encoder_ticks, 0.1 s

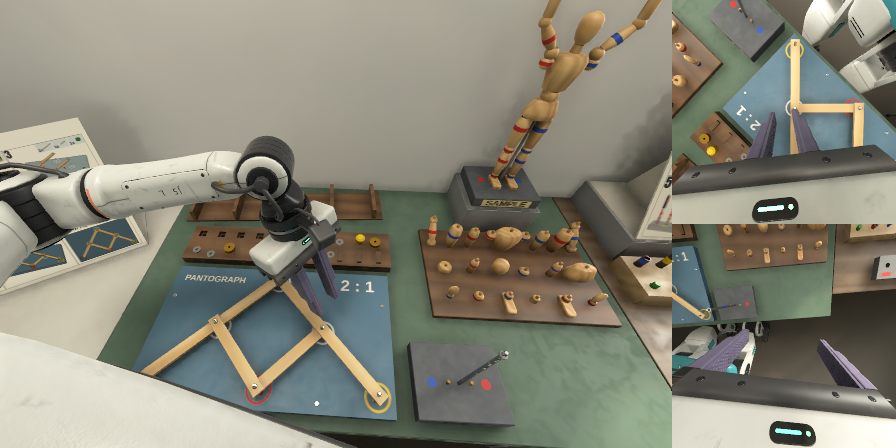R joints 101 85 -70 132 -67 112 -128, 280 -342 300, 0 0 -100, 0 -100 0, 128. L joints 61 45 -71 120 -96 85 -44, 346 102 106, -12 -28 -95, -91 41 0, 30. Torso joints 339. Base. Head 16 50. Camera 144 21 564, 62 18 -76, 28 -96 0
3197,3010,1254,3549,1283,3321,592,128,2747,2562,1238,3408,955,3013,1547,30,339,0,0,2048,2231,2614

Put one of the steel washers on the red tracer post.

3197,3010,1254,3549,1283,3321,592,128,2736,2585,1277,3334,1004,2975,1513,30,339,0,0,2048,2231,2614
